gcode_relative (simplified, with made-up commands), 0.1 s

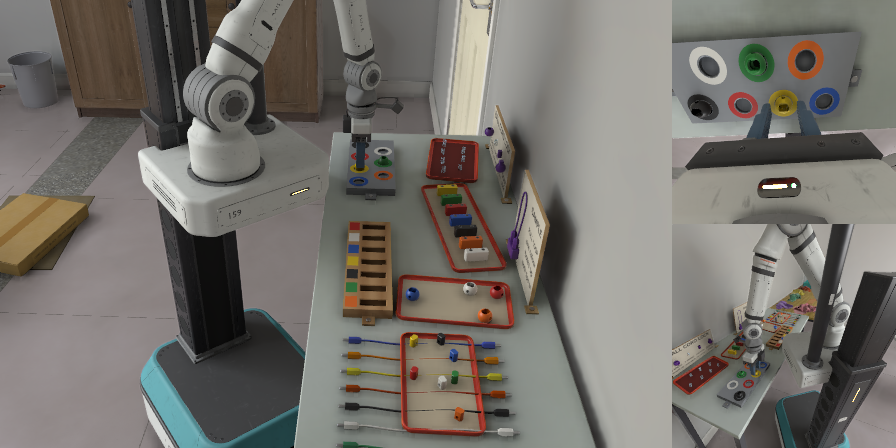R 38 375 48, 0 -1 -100, 81 -58 1, 37. Base. Camera 1222 -523 846, -68 47 -56, 57 82 0

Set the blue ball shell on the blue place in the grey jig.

G91 G1 X14.4 Y-3.4 Z14.4 A-0.2 B-0.4 C2.5 S36.6
